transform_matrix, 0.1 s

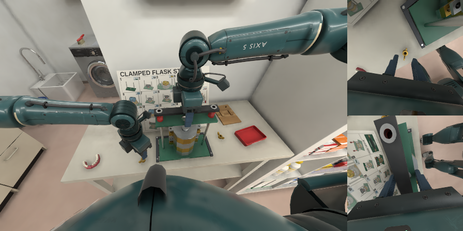R 382 -87 209, 1 0 -100, -100 2 -1, 52. L 345 91 69, -1 0 -100, -72 -70 0, 36. Base. Head -7 46. Camera 110 -10 502, 69 -9 -72, -12 -99 0
right matrix: -0.020 -1.000 0.010 0.382 -1.000 0.020 0.001 -0.087 -0.001 -0.010 -1.000 0.209; gripper: 0.052
left matrix: 0.696 -0.718 -0.005 0.345 -0.718 -0.696 0.000 0.091 -0.004 0.004 -1.000 0.069; gripper: 0.036
base: 0.000 0.000 0.000
head: -0.124 0.797

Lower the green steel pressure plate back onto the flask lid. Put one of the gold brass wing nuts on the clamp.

right matrix: -0.020 -1.000 0.011 0.382 -1.000 0.020 0.001 -0.087 -0.001 -0.011 -1.000 0.213; gripper: 0.040
left matrix: 0.696 -0.718 -0.004 0.345 -0.718 -0.696 0.000 0.091 -0.003 0.003 -1.000 0.069
head: -0.121 0.797
